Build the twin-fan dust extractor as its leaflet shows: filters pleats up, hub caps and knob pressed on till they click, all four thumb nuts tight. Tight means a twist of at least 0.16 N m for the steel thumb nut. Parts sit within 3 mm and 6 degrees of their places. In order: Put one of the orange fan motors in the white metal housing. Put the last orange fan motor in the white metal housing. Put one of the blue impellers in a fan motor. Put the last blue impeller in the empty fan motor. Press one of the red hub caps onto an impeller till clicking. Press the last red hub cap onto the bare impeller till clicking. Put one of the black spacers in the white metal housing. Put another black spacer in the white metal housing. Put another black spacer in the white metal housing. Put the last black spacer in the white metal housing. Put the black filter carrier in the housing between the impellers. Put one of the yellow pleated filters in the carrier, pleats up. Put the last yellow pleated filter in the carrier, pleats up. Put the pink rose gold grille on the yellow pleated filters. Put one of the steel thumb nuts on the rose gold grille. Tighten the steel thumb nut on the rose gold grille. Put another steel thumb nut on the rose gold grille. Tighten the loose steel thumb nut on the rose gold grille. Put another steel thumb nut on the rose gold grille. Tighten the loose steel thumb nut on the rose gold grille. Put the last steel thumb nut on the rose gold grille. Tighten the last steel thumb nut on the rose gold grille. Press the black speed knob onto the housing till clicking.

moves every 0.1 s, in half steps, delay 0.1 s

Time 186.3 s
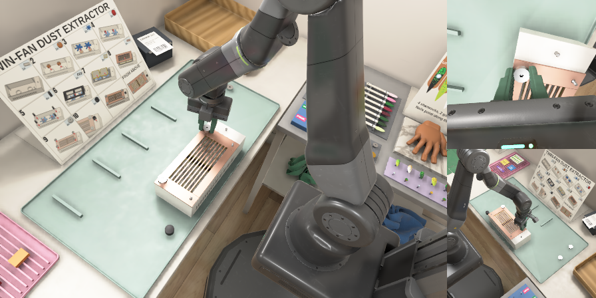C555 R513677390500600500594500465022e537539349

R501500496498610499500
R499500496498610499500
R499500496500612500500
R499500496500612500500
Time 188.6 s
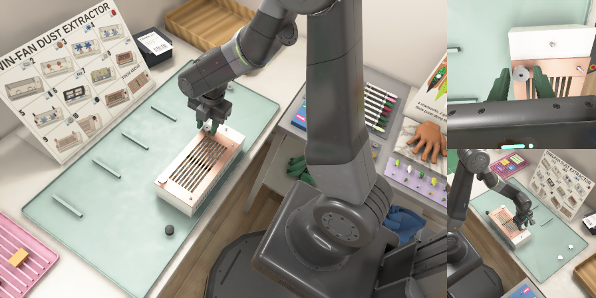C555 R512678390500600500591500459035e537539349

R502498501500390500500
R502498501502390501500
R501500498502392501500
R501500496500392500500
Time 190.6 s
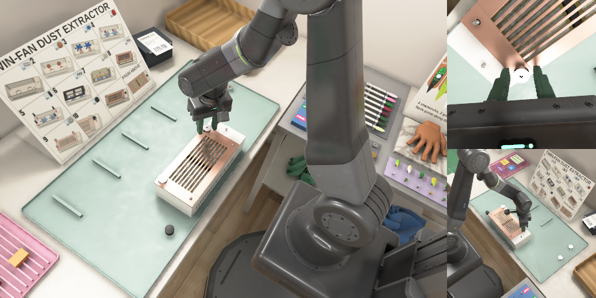C555 R513677390500600499413499450035e537539349

hold
R503500499500500500474
hold
hold
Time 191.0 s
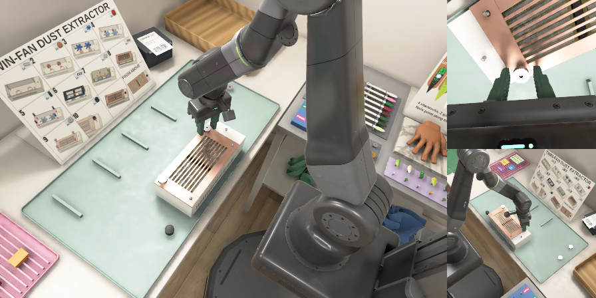C555 R513678390500600500419500441035e537539349

R500498500
hold
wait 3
R501498498500546500500
R501498498499592502500
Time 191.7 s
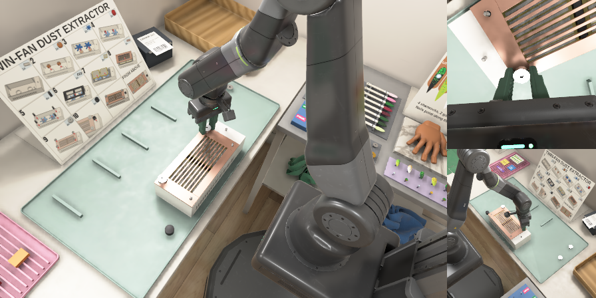C555 R513678390500600500419500441023e537540349

R501498498500608500500
R501498498500608500500
R501498498500608500500
R503498499500604500500
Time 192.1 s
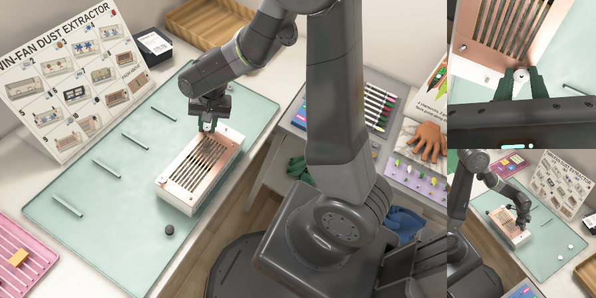C555 R512678390500600500401500512023e537539349

R503498499500578500500
R503498499500552500500
R503498499500540500500
R503498499500536500500
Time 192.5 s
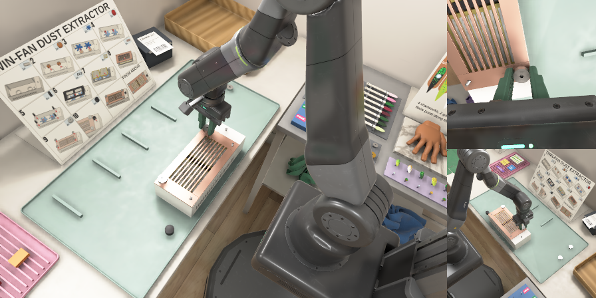C555 R512678390500600500425500566023e537539349

R503498499500534500500
R503498499500536500500
R503498499500536500500
R503498499500536500500
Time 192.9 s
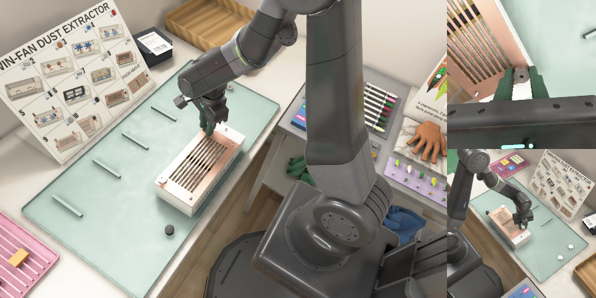C555 R512678390500600500446500584023e537539349

R503498499500536500500
R503498499500536500500
R503498499500536500500
R503498497500534500500
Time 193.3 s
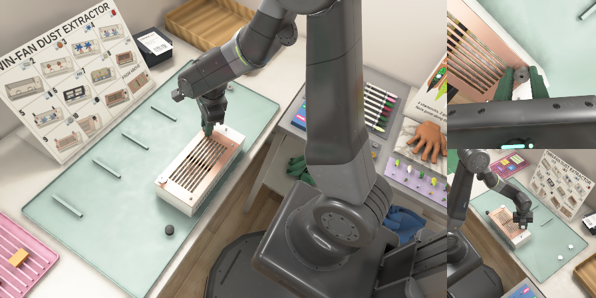C555 R512678390500600500471500596023e537539349

R503498497500534500500
R503498497500536500500
R503498497500536500500
R503498497498536499500
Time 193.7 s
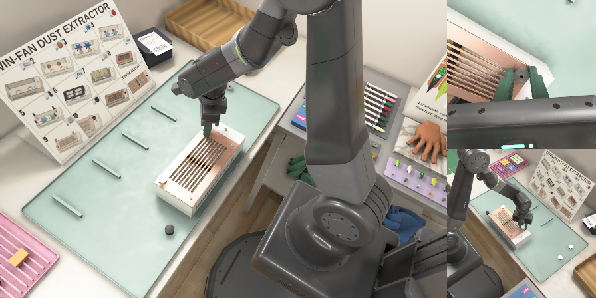C555 R512678390499600500497500600023e537539349

R503498497498536499500
R503498497500540500500
R503498497500566500500
R501498498498594499500
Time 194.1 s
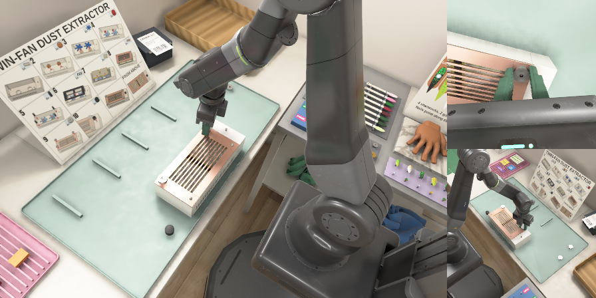C555 R513678390499600500526500597023e537539349

R501498498498606499500
R501498498500608500500
R501498498500608500500
R501498498500608500500
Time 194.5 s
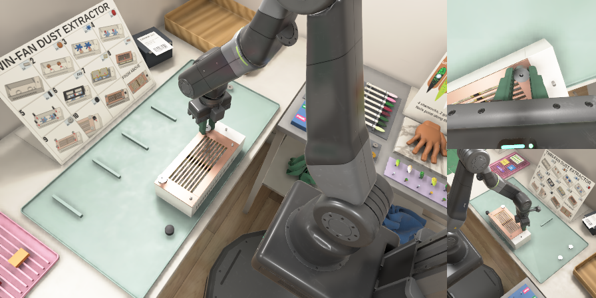C555 R513678390500600500585500553022e537539349

R501498498500608500500
R501498498500610500500
R501498498500610500500
R503498499500608500500
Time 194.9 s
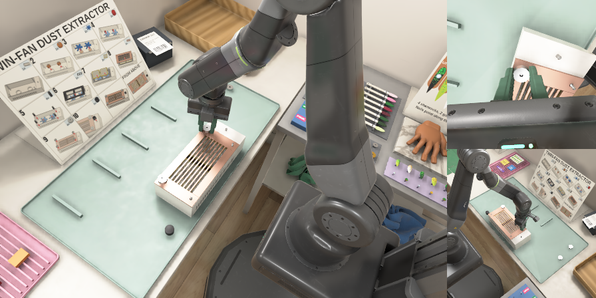C555 R512678390500600500596500474022e537540349

R503498499500608500500
R503498499500610500500
R503498499500610500500
R503498499500604500500
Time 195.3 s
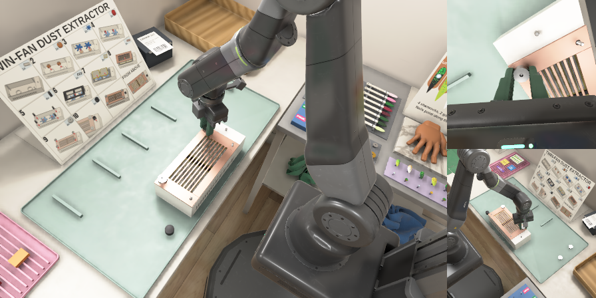C555 R512678390500600500546500411022e537540349

R501498498500472500500
hold
hold
hold
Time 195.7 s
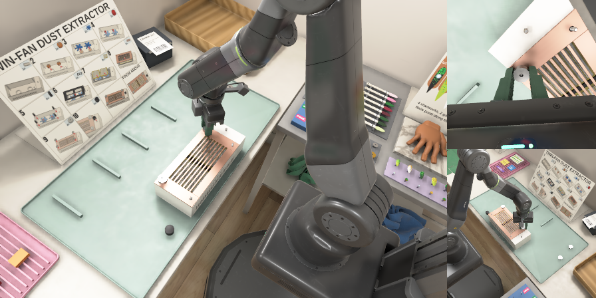C555 R512678390500600500537500407022e537540349

hold
R503498499500546500500
R503498499500590500500
R503498499500606500500
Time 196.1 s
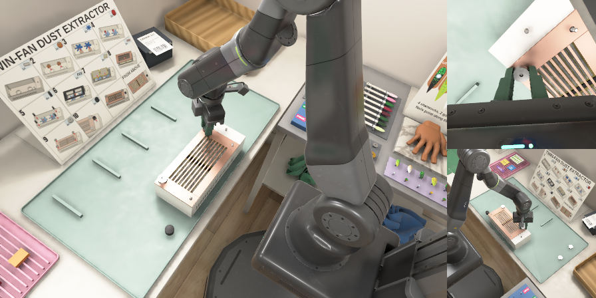C555 R512678390500600500526500403022e537540349

R503498499500600500513
R501498498500562500500
R501498498500522500500
hold
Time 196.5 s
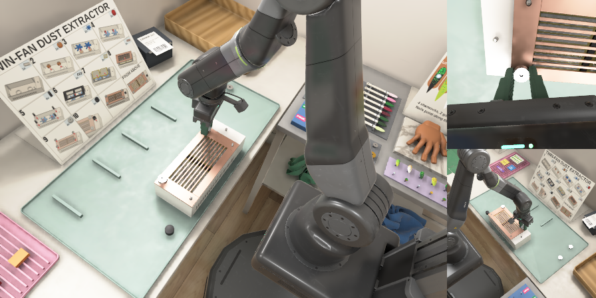C555 R512678390500600500461500408022e537540349

hold
hold
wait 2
R503500499500454500500
R503500499500408500500
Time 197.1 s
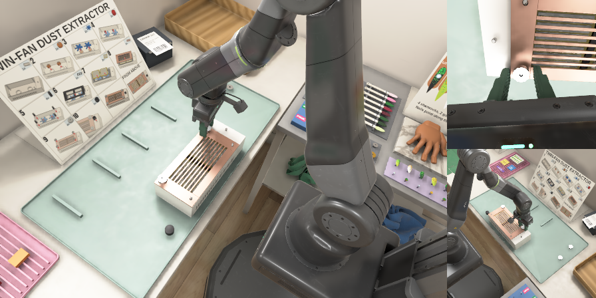C555 R512678390500600500460500409035e537540349

R503498499500392500500
R501498498500392500500
R501498498500392500500
R501498498500392500500
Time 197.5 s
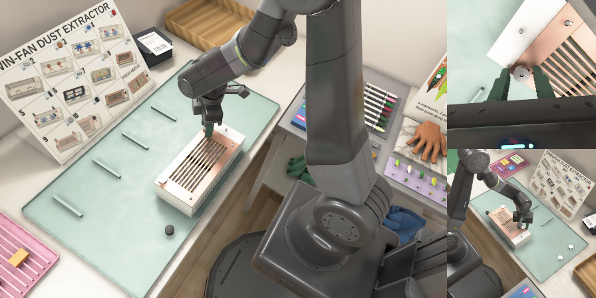C555 R512678390500600500532500405035e537540349

R503498499500390500500
R503500499500390500500
R501500498500392500500
R501498498500392500500
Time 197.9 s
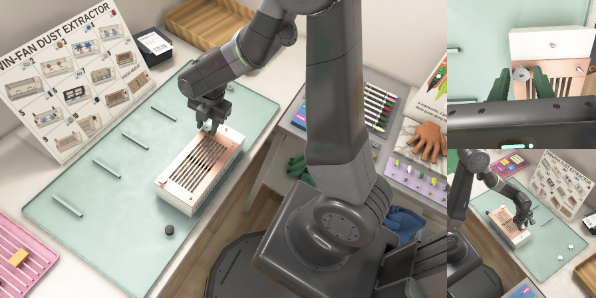C555 R512678390500600500592500460035e537540349

R501498498500392500500
R503498499500392500500
R501500498500390500500
R500498500500390500500
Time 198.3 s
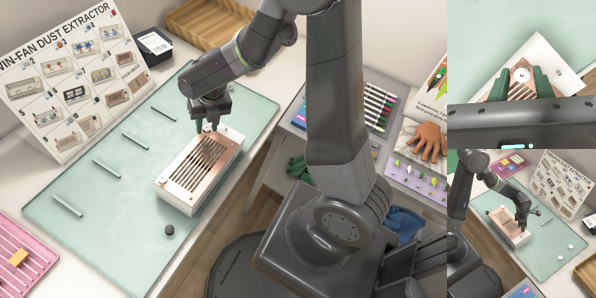C555 R512678390500600500592500539035e537540349

R500498500500392500500
R503498499500392500500
R503500499500392500500
R501500498500392500500
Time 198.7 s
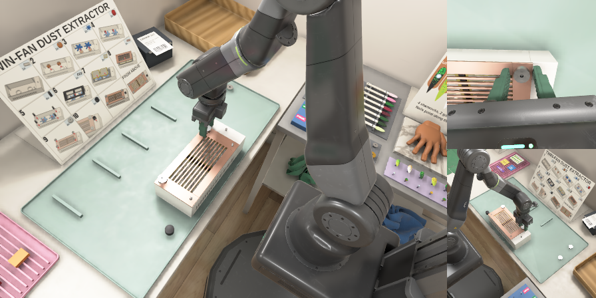C555 R512678390500600500534500594035e537540349

R501498498500390500500
R503498499500390500500
R503498499500392500500
R501500498500392500500
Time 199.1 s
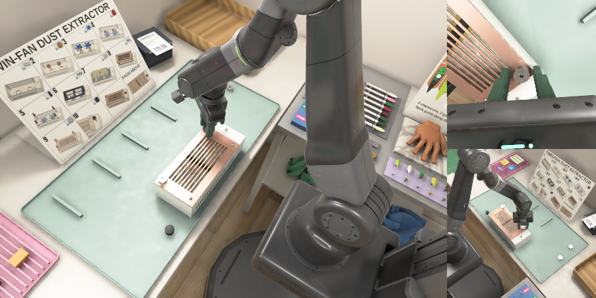C555 R512678390500600500454500589035e537540349

R501498498502390501500
R501498498502390501500
R503498499500392500500
R503500499500392500500
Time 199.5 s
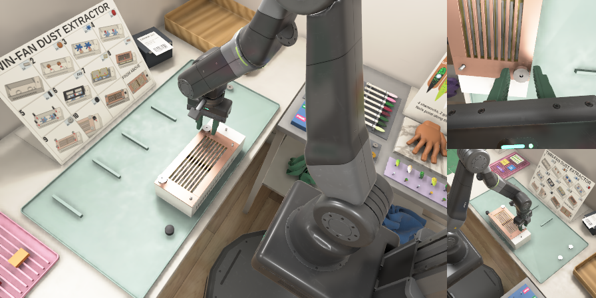C555 R512678390500600500403500526035e537540349

R501500498500392500500
R501498498500398500500
R500498500500436500500
hold
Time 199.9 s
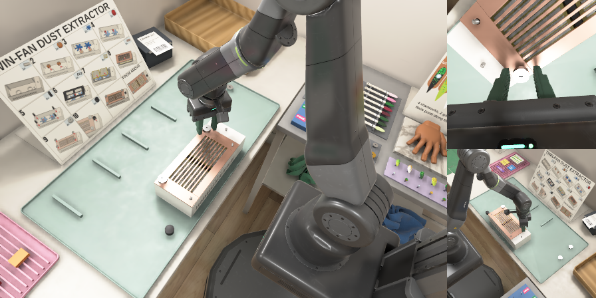C555 R512678390500600500414500449035e537540349

hold
R503498499500500500474
hold
hold
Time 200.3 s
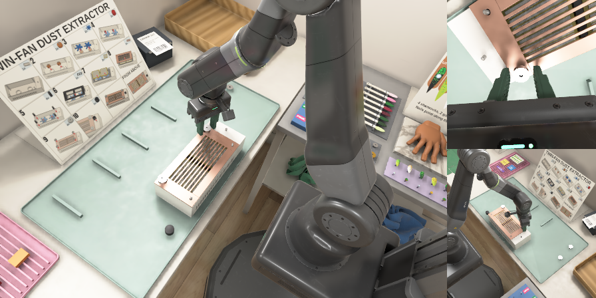C555 R512678390500600500419500441035e537540349

hold
hold
hold
R501500498500546500500
R501500498500592500500
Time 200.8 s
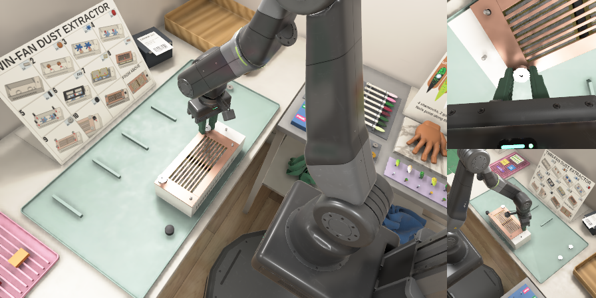C555 R512678390500600500419500441024e537540349

R501500498500608500500
R501500498500608500500
R501500498502608501500
R501500498502604501500
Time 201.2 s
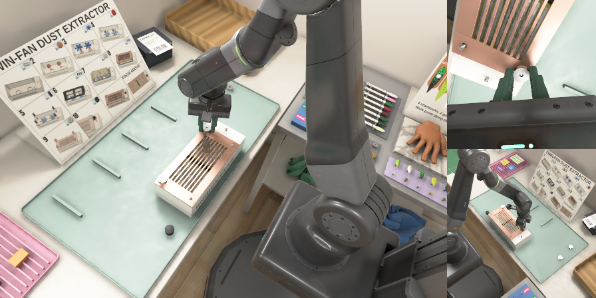C555 R512678390500600500401500511024e537540349

R501498498500578500500
R501498498499552502500
R501498498499540502500
R501498498500536500500
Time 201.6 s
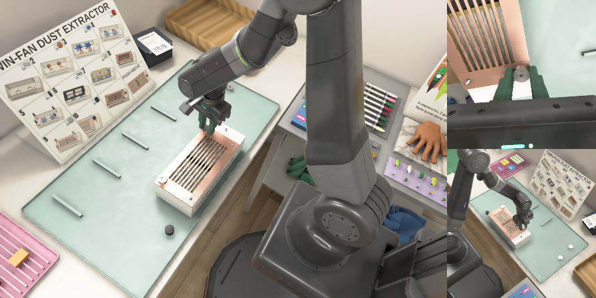C555 R512678390500600500424500566023e537540349

R501498498500534500500
R501498498500540500500
R501498498500566500500
R501498498500594500500
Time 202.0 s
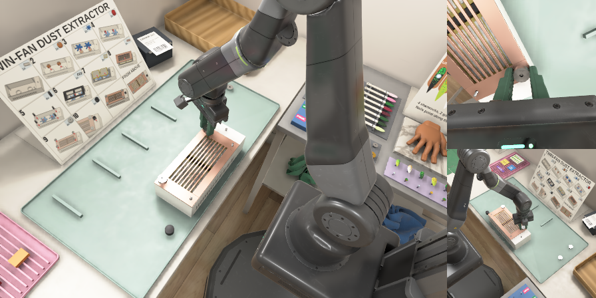C555 R512678390500600500446500584023e537540349

R501498498500606500500
R501498498500608500500
R501498498500608500500
R501498498500610500500
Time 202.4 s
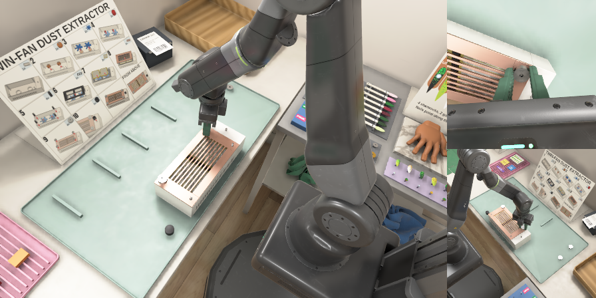C555 R513678390500600500519500598023e537540349

R501498498500610500500
R501498498500604500500
R501498498502578501500
R501498498502552501500
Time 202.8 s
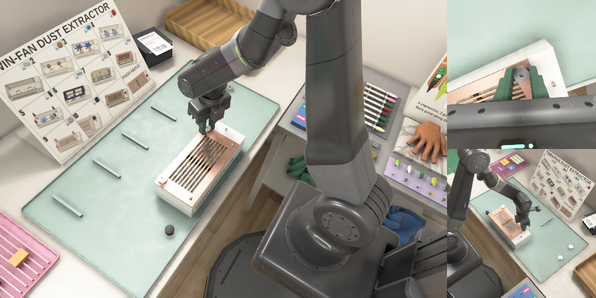C555 R512678390500600500584500554023e537540349

R501498498500538500500
R501498498500536500500
R501498498500536500500
R501498498500536500500
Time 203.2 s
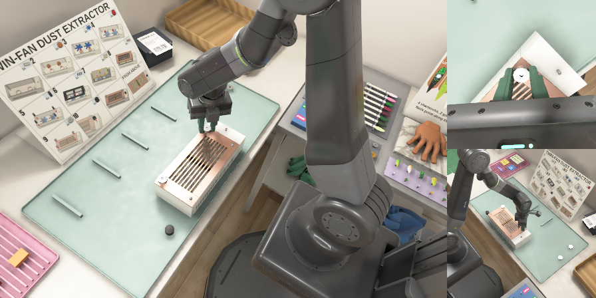C555 R512678390500600500597500523023e537540349

R501498498500536500500
R501498498500536500500
R501498498500536500500
R501498498500534500500
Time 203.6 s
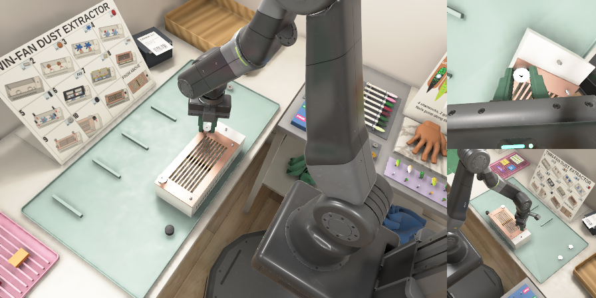C555 R512678390500600500600500495023e537540349

R501498498500534500500
R501498498500542500500
R501498498500568500500
R501498498500592500500
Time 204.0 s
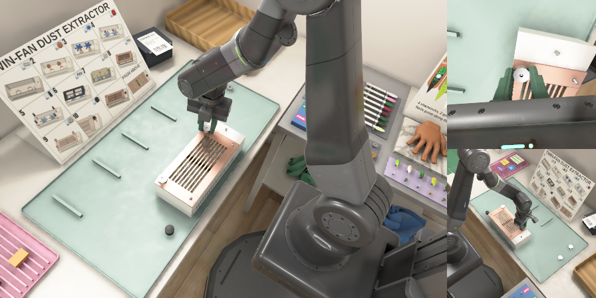C555 R512678390500600500595500467023e537540349

R501498498500604500500
R501498498502608501500
R501498498502610501500
R501498498500604500500
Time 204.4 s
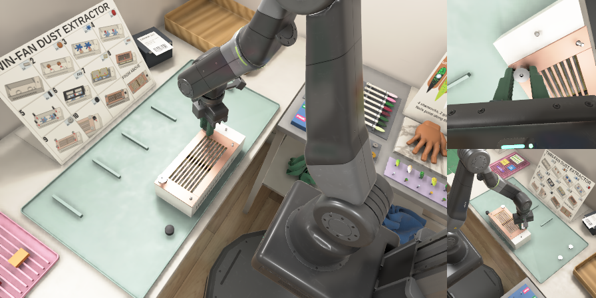C555 R512678390500600500547500412023e537540349

R501498498500578500500
R501498498500552500500
R501498498500496500500
hold
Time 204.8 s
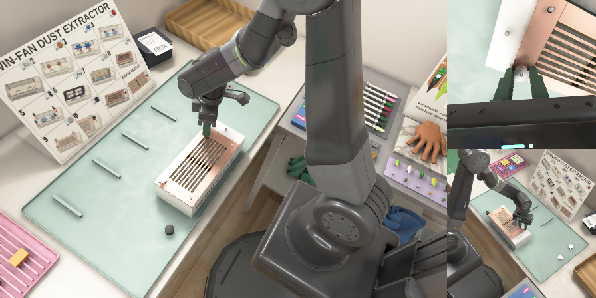C555 R512678390500600500488500401023e537540349

hold
hold
hold
R501498498500542500500
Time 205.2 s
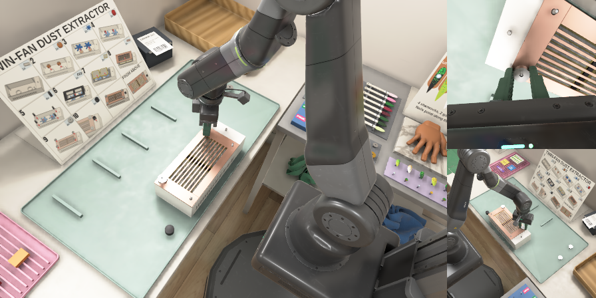C555 R512678390500600500498500400023e537540349

R501498498500578500511
R501498498500560500500
hold
hold
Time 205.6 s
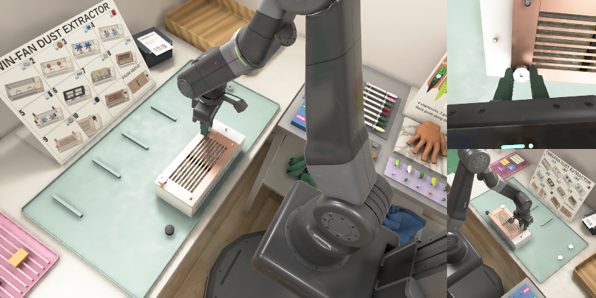C555 R512678390501600500460500408023e537540349

hold
hold
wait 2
R503500499500454500500
R503500499500410500500
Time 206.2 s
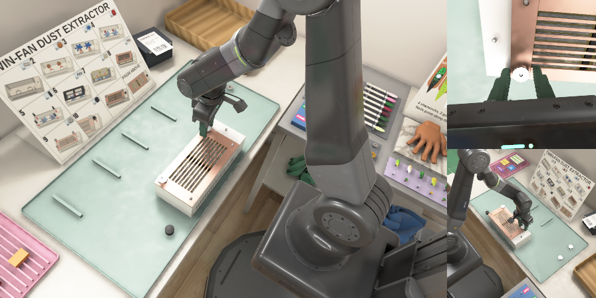C555 R512678390501600500461500408034e537540349

R503498499500394500500
R501498498500392500500
R501498498500390500500
R501500498500390500500
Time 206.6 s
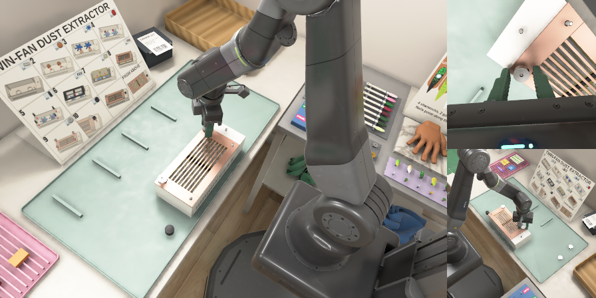C555 R512678390501600500533500406034e537540349

R503498499499392502500
R503498499498392499500
R500498500500392500500
R500500500500390500500
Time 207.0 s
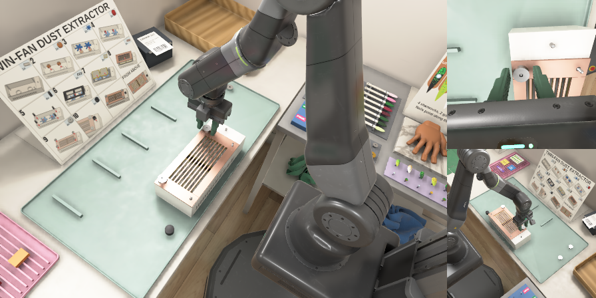C555 R513678390500600500592500460034e537540349

R503500499500390500500
R501498498500392500500
R501498498500392500500
R501498498500392500500
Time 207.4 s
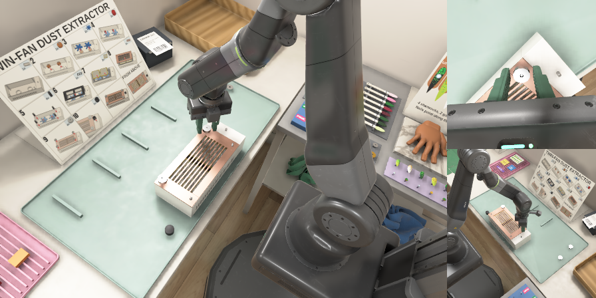C555 R512678390500600500592500540034e537540349

R503500499500392500500
R503498499500392500500
R501498498500392500500
R501498498500390500500
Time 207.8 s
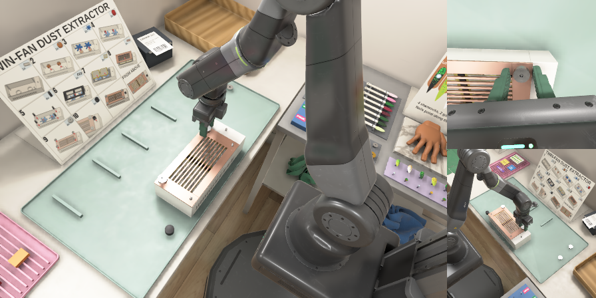C555 R512678390500600500533500594034e537540349

R501500498500390500500
R503500499500392500500
R503498499500392500500
R503498499500392500500
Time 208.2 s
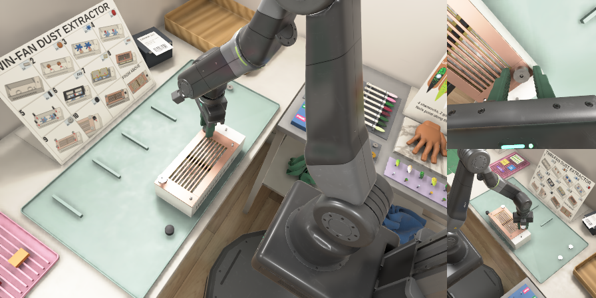C555 R512678390500600500453500588034e537540350

R501498498500392500500
R501500498500392500500
R501500498500390500500
R501498498500390500500
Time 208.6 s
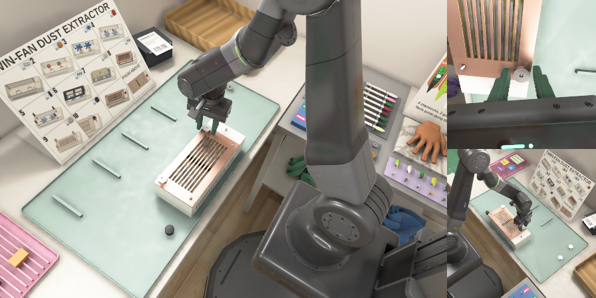C555 R512678390500600500404500526034e537540350

R501498498500392500500
R502498501500400500500
R502498501500438500500
R503498499499478502500
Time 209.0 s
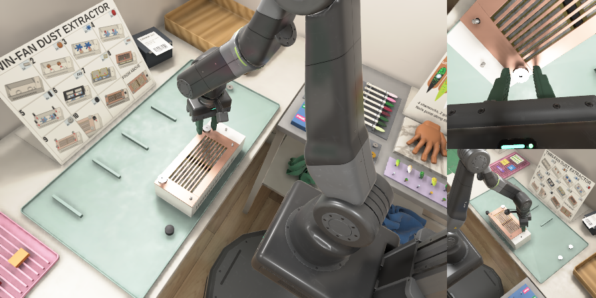C555 R512678390501600500414501449034e537540349

hold
R501500498500500500475
hold
hold
